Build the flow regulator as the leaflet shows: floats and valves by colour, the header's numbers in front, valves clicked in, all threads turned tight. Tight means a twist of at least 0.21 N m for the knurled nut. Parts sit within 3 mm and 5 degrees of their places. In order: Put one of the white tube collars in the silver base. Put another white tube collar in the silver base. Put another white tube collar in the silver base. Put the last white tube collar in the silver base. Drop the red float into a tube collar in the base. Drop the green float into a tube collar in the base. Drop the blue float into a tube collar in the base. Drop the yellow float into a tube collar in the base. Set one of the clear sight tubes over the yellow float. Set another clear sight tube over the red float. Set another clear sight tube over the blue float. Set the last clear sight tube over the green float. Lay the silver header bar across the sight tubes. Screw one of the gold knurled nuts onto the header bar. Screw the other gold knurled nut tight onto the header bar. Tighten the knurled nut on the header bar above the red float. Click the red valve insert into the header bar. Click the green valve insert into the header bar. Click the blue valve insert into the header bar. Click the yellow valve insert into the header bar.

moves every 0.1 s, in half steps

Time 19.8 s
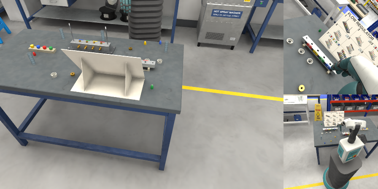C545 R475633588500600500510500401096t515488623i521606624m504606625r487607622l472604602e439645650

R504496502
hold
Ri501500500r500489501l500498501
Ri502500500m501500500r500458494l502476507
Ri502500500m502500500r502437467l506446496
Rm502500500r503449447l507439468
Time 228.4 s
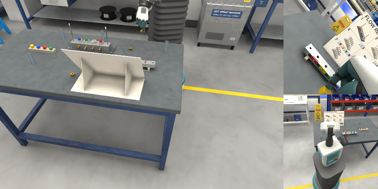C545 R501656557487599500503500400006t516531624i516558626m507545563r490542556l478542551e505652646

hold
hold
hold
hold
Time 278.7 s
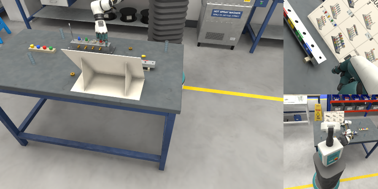C545 R436675549499600499528499404067t515489623i515600625m506543575r490540566l479539560e460626646

R588508493499510506500
R610510490497512510500t500512500i500493499
R624518490498516512500t500512500i500491499
R624524490497518514500t500514500i500488500
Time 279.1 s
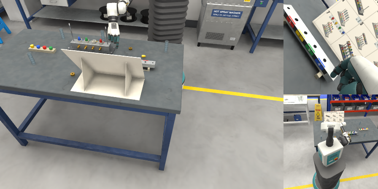C545 R458678547492600498518499402040t515509624i515585625m506543575r490540566l479539560e468638649

R622530494499518515500t500512500i500488500
R622534498499516515500t500510500i500488500
R621534500499514515500t500509500i500489500
R620534502500512513500i500495500
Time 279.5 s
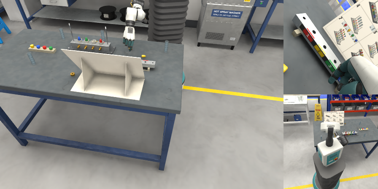C545 R481685546482598498508499400020t515522624i515571625m506543575r490540566l479539560e490650649

R619534499500510513500t500502500i500496500
R612532500500506512500
R591526500500504509500t500504499i500493499m500500498r500500499l500500498
R564518501499502506500t500502499i500497499m500500499r499500500l500500499
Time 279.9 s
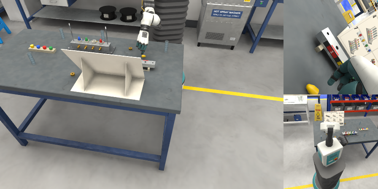C545 R501692545475597499503500400015t515525624i516567625m506543573r490540565l479539559e512654649

R531508501t500507499i500494499m500500498r500500498l500500498
Rt500499501i500502501m500500501r500500501l500500501
R501498503
hold
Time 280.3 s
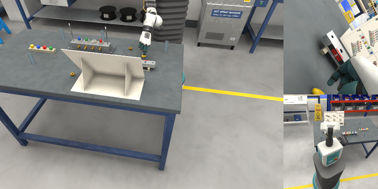C545 R503693545474597499503500400014t515526625i516567626m506543574r490540566l479539559e515654649

Rt500499500i499501500
hold
hold
R500496504
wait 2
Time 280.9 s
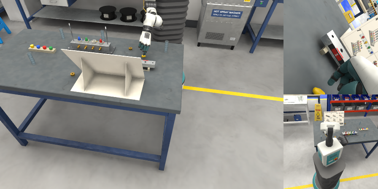C545 R503693546474597499503500400015t515526624i515568626m506543574r490540566l478539560e515654649

hold
R502502501500502500500
R499508502
R499516502
R496520503
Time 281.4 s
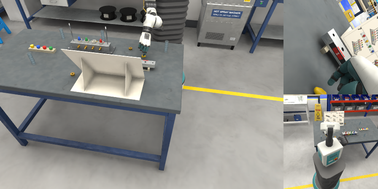C545 R503695546475597499502500400015t515526624i515568626m506543574r490540566l478539560e515654649

R496522503
R499520502
R501514503
R502508501
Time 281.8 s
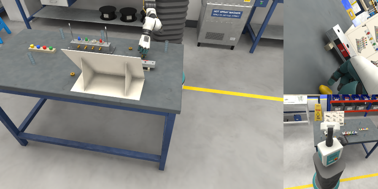C545 R502700546474597499502500400015t515525624i515568626m506543574r490540566l478539560e515655650

R502502501
hold
hold
R501496503t500506500i500494500
hold
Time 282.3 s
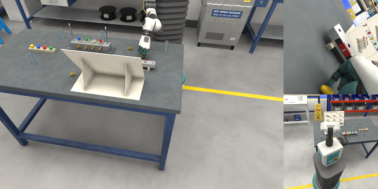C545 R502700545475597499502500400014t515527624i515567626m506543574r490540566l478539560e515655649

Ri501493500
Rt500505500i501493500
Rt500505500i501495500
Rt500503499i500495498
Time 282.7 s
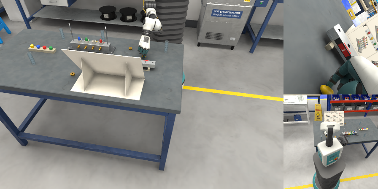C545 R502700545474597499503500400006t515531625i516561627m506543574r490540566l478539560e515655650

Rt501507497i501491496m500500498r500500498l500500498
Rt501512496i502488495m500500497r500500497l501500497
Rt501513496
Ri501490497m500500497r500500497l501501497
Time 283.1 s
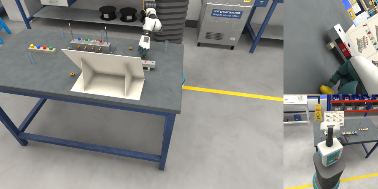C545 R502700546475597499502500400005t515531624i516559625m506543572r490540564l479539557e515655650

Rm500500497r500500497
Rm500500497l500500498
Rm500500497r500500497l500500498
hold
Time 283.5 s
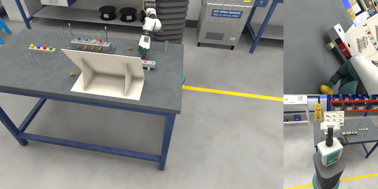C545 R502700546474597499502500400005t515531624i516560625m506544568r490540560l479540554e515655650

R501494503500498500500m500500497r500501497l500501498
R501492503502496501500
R495490504502488501500m500500497r500501498l500501498
R490488506499474502500
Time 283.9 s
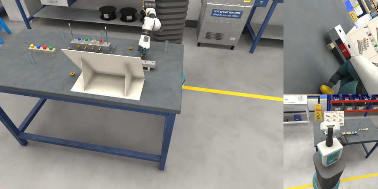C545 R502699546474597498508501400005t515531624i516560625m506544565r490541557l478541552e514655650

R486490508498464499500
R484494509500460500500m500501498r499501499l500501499
R485498507500460500500
R487500507500462500500
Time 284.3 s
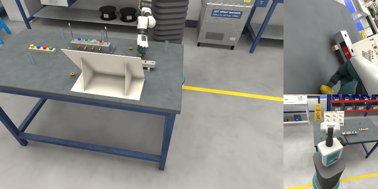C545 R499699547475597492531500405006t515532624i516560625m506545563r490542556l478542551e506655652

R489502508500468500500r500502499
R493504505500480500500
hold
hold
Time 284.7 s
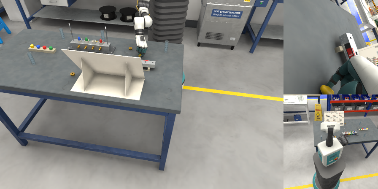C545 R497700547477597488545500411006t515532624i516560625m506545563r490543556l478542551e501655652

R501496503
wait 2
R502496501500498500500t501506499i501495499
Rt500501500i500499500
Rt500498500i500502500
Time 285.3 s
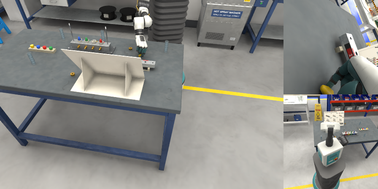C545 R497700547477597488546500411007t515531624i516561626m506545563r490543556l478542551e501655652

Rt500496500i500504500
Rt500494500i499508500m500500502r500499502l500499501
Rm500497504r500496504l501497503
Rt500498500i500504500m500500505r500499505l500498504
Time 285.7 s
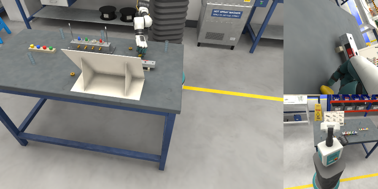C545 R497700547477597488546500411015t515525625i515568626m506544564r490542557l478541552e501655652

Rm500500504r500499503l501498506
Rm500500507r500500506
Rl501500504
R503498504498500504500m500500505r500500504l500500502
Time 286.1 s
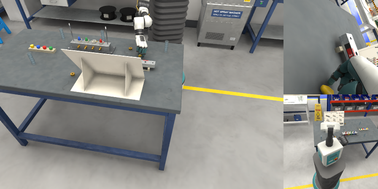C545 R497700547477597488546500411016t515525624i515569626m506543573r490540565l479539558e501655652

R504498505493500512500r500500502l500500502
R507498504488500521500
R509500505484500530500
R511500506481500535500i499499500
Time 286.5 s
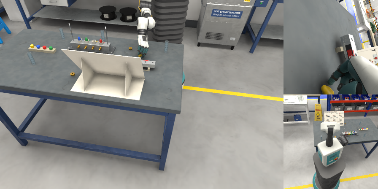C545 R497700547465592482546500411016t515525624i515569626m506543574r490540566l479539560e506657655

R510500508481500540500
R508502507481500540500
R506502506483500536500
R507500504484500530500
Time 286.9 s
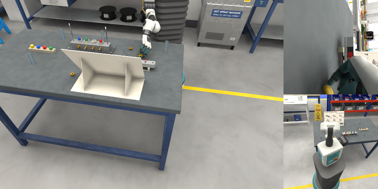C545 R498701548442576470546501411016t515525624i515568626m506543574r490540566l479539560e514660661

R505500503488500521500
R505498503493500512500
hold
hold
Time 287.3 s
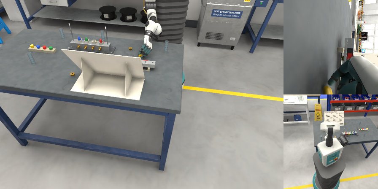C545 R498701548436570467546500411016t515525624i515568626m506543574r490540566l479539560e516660663

hold
R502498501500496500500
R502498501499494502500t500505500i501493500
R500496500497494501500
Rt500505500i501493500
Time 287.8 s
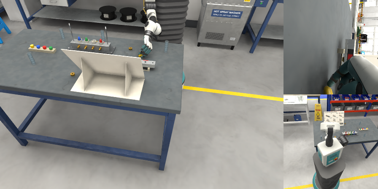C545 R498701548437569466548500412012t515527625i515565626m506543574r490540566l479539560e515661663

R502496501t500505500i501493500
Rt500505500i501493500
Rt500503499i500495498
Rt501507497i501492496m500500498r500500498l500500498
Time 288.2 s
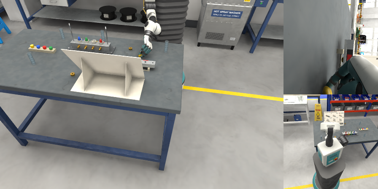C545 R498701548437569465549500413006t515530625i516560627m506544574r490540566l479539560e515661663

Rt502512496i502488495m500500497r500500497l501500497
Ri502489496m500500497
R501490503m500500497r500500497l501501497
R501484503m500500497r500500497
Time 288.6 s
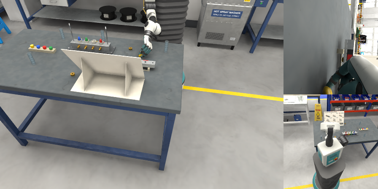C545 R498701548437569465549500413006t515531624i516559625m506544571r490540563l479539557e515661664

R502478501m500500497l501500498
R502476501m500500497r500500497l500500498
R502480501
Rm500500497r500501497l500500498
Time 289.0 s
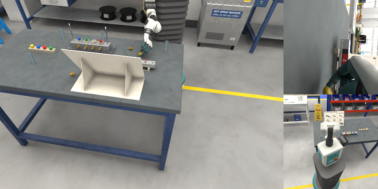C545 R498697548437569465549500413006t515531624i516559625m507544567r490540559l479540554e515661664

hold
Rm500500497l500501498
Rr499501498
R500488500501504498500
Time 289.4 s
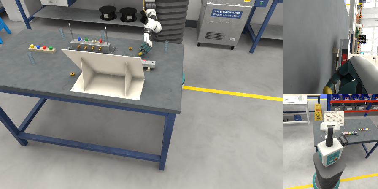C545 R498697548437569465548500413006t515531624i516559625m507544564r490542557l478541552e515661664

R496470500503510495500m500501499r500501499l500501499
R484452496506520489500
R469440494509528484500
R456436492508534481500
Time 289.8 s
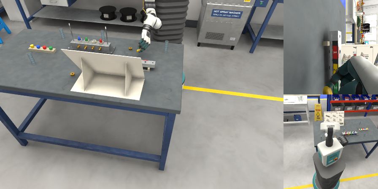C545 R495690547438574474538500408006t515531624i516559625m507545563r490542556l478541551e514659660

R449442493507536479500
R446450491507536479500
R445454493505536478500
R445460493504536480500
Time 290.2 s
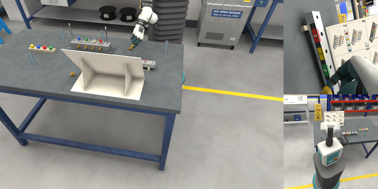C545 R483680546447585494512500401006t515531624i516559625m507545563r490542556l478541551e508655651

R444464494503536479500
R445468493501536478500
R444470494500536479500
R446472495498536478500
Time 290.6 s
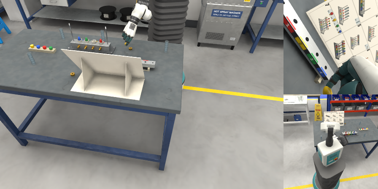C545 R472675545461592506487501401006t515531624i516559625m507545563r490542556l478541551e500649643

R445474497495536479500
R445476497495536479500
R446476498494536478500
R445480500494536478500
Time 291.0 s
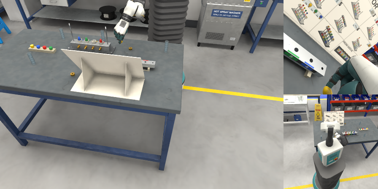C545 R462671544477597510463501407006t515531624i516559625m507545563r490542556l478541551e492644639

R447482501491536479500
R446482503490534481500
R446482503489534483500
R445484504487536482500
